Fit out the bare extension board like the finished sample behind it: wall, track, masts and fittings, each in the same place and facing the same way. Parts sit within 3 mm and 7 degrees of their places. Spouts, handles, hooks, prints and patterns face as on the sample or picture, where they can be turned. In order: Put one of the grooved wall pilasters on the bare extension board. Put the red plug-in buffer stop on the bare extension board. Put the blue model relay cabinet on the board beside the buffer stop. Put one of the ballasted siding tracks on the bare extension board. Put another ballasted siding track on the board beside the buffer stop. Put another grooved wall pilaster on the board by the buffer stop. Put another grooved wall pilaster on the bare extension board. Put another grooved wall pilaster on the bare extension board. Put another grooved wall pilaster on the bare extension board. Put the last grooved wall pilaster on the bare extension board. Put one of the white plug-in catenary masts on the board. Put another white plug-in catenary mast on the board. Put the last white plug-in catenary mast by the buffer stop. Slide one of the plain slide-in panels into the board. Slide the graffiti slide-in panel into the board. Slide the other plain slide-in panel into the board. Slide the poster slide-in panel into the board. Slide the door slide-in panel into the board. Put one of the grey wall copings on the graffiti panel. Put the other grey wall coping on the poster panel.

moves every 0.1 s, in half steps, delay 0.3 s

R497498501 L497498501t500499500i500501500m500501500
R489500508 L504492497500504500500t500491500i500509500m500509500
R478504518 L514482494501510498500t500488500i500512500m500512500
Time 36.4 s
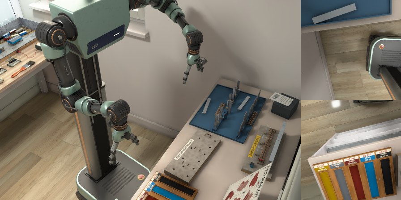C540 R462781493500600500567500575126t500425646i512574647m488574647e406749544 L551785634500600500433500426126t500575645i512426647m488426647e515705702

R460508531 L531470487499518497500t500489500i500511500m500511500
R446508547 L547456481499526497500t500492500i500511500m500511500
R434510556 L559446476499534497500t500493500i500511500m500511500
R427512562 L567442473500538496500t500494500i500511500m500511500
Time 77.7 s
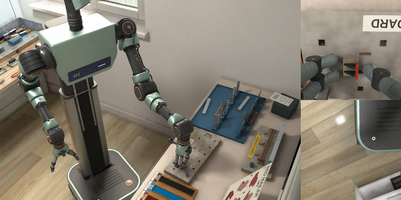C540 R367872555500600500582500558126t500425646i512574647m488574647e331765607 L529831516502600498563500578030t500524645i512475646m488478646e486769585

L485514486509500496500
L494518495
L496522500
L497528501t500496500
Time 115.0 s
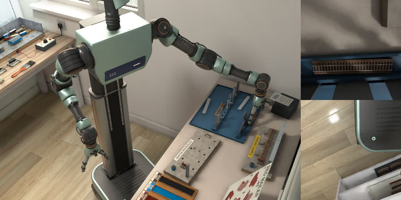C540 R410872553500600500581500558126t500425646i512574647m488574647e374765605 L638835602499600501439500421126t500575646i512426647m488426647e567756631

L496510498
L498510499
L497506501
L498500499500500500500
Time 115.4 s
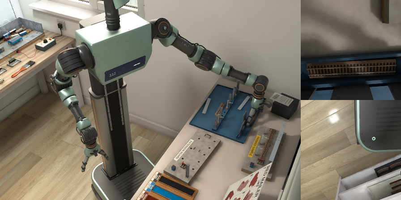C540 R410872553500600500581500558126t500425646i512574647m488574647e374765605 L637838602500600500437500422126t500575646i512426647m488426647e566758631

hold
hold
Lt500499500i500501500m500501500
Lt500495500i500510500m500509500
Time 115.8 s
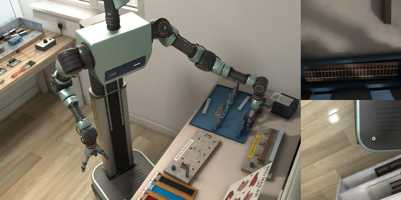C540 R410872553500600500581500558126t500425646i512574647m488574647e374765605 L637839601500600500437500422126t500575646i512426647m488426647e566758629

Li500510500m500510500
Lt500496500i500504500m500503500
Lt500500501
Lt500496502i500501501m500502501
Lt500491503i500506502m500507502
Lt500489503i500508502m500509502
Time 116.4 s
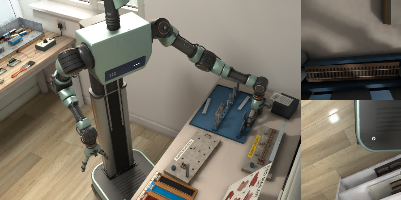C540 R410872553500600500581500558126t500425646i512574647m488574647e374765605 L637840601500600500437500422121t500571645i512434647m488432647e566758629

Lt500490502m500509502
Li500504500m500510502
L499498502m500511502
Lm500512502
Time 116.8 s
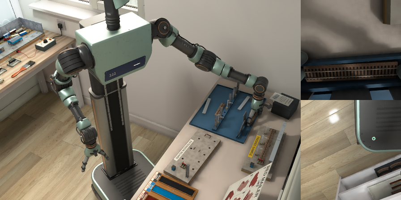C540 R410872553500600500581500558126t500425646i512574647m488574647e374765605 L637839601500600500437500422116t500569647i512438649m488432647e566758629

Lt500491501i500502500m500513502
hold
hold
hold
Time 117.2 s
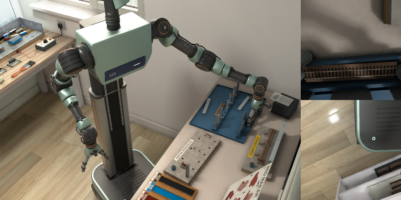C540 R410872553500600500581500558126t500425646i512574647m488574647e374765605 L637840602500600500437500422114t500568647i512442649m488432647e566758629

hold
hold
L497494501i500501500m500514503
L497492501
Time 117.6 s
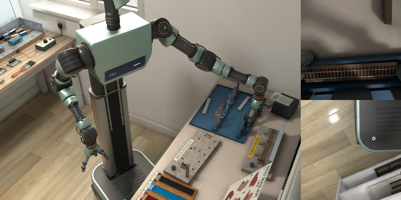C540 R410872553500600500581500558126t500425646i512574647m488574647e374765605 L637840602500600500437500422113t500567646i512443649m488431646e566758629

L498492499
L498490499500498500500
L498486499
L497482501500498500500
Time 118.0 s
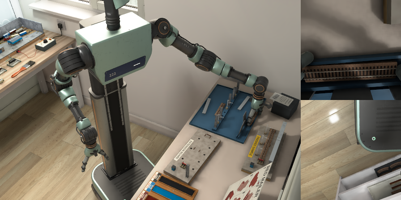C540 R410872553500600500581500558126t500425646i512574647m488574647e374765605 L637839602500600500437500422112t500567646i512444649m488431646e566758630

L498480499500498500500
L501480498500498500500
L501480498500498500500
L500484500
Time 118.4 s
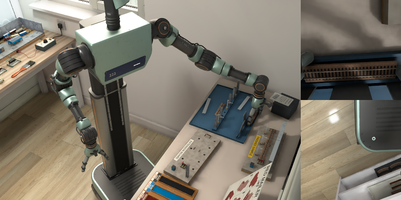C540 R410872553500600500581500558126t500425646i512574647m488574647e374765605 L637836601500600500438500421112t500567646i512444649m488431646e566758631

hold
hold
hold
L504484497
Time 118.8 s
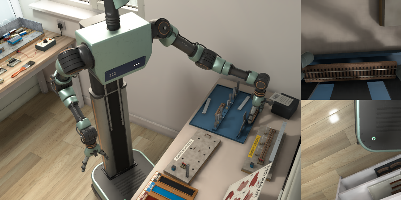C540 R410872553500600500581500558126t500425646i512574647m488574647e374765605 L638833601500600500439500421112t500567646i512444649m488431646e567757632

L508466493
L508444493
L504424496
L497410496
L487406494
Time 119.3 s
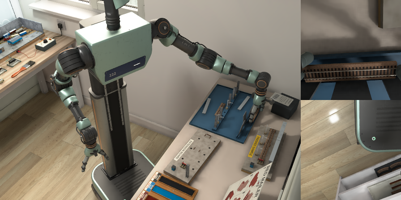C540 R410872553500600500581500558126t500425646i512574647m488574647e374765605 L639831601500600500439500421112t500567646i512444649m488431646e568756632

L464426482
L443448467500502500500
L428478460
L427500459
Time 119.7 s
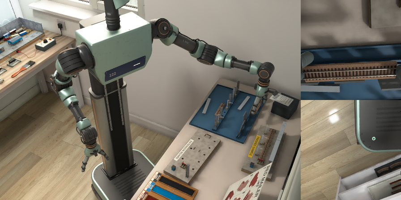C540 R410872553500600500581500558126t500425646i512574647m488574647e374765605 L639813599500600500439500421112t500567646i512444649m488431646e569753638

L427514457499502502500
L429516458
L429516458500502500500
L428518460500502500500
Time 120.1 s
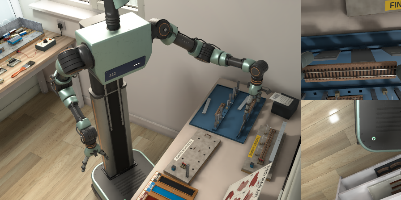C540 R410872553500600500581500558126t500425646i512574647m488574647e374765605 L626807592501600500438501421112t500567646i512444649m488431646e566755644

L428518460498502499500
L427516457498502499500
L431516459499502502500t500492502m500515503
L429518458499502502500
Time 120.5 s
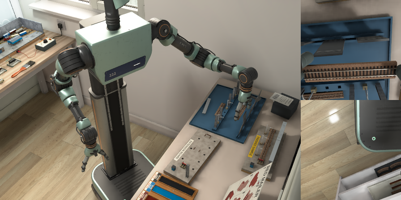C540 R410872553500600500581500558126t500425646i512574647m488574647e374765605 L609812582501600500437501422112t500567646i512444649m488431646e558765643

L430518461500502500500
L428516460500502500500m500514503
L427516457500502500500i500499500
L431516459t500492502
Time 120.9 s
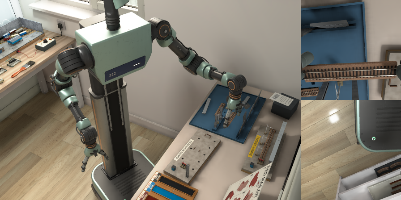C540 R410872553500600500581500558126t500425646i512574647m488574647e374765605 L594816573501600499436500423113t500568646i512444649m488432646e549773637

L429518458500502500500
L429518458498504499500
L428518460t500491502i500501500
L428518460500502500500t500489502i500502500m500516503
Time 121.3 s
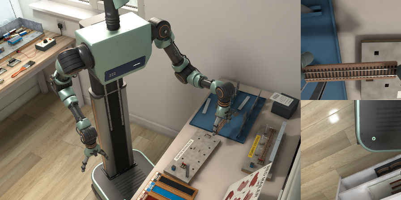C540 R410872553500600500581500558126t500425646i512574647m488574647e374765605 L581820565501600500435500424113t500568646i512444649m488432646e539779630

L432516462
L439516465500502500500
L461520479t500491502m500514503
L482526491t500492501i500499499
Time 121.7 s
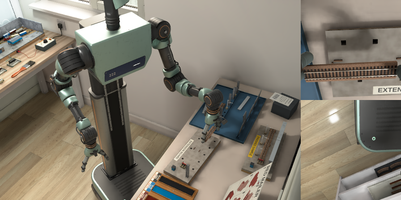C540 R410872553500600500581500558126t500425646i512574647m488574647e374765605 L566824556501600499434500425113t500568646i512444649m488432646e523785621

L495526497t500493501m500513502
L500522500t500494501i500498499m500512502
L499512502t500495501i500497499m500510502
L499504502t500495501i500496500m500508502
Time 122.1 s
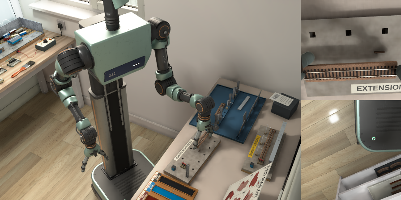C540 R410872553500600500581500558126t500425646i512574647m488574647e374765605 L557828551501600499433500426112t500568646i512445649m488432646e512786615

Lt500496501i500496500m500507502
Lm500506501
Li500498499
Lt500494502i500501500m500508502
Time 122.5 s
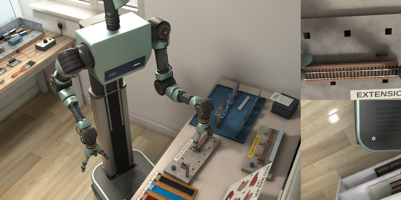C540 R410872553500600500581500558126t500425646i512574647m488574647e374765605 L557832551501600499433500426115t500569645i512441648m488433646e511786616

L502500501t500492502i500502500m500509502
hold
Lt500492502m500510503
Li500501500m500510502
hold
Lm500511502
L500500500499500497500
L501504503t500494501m500509502
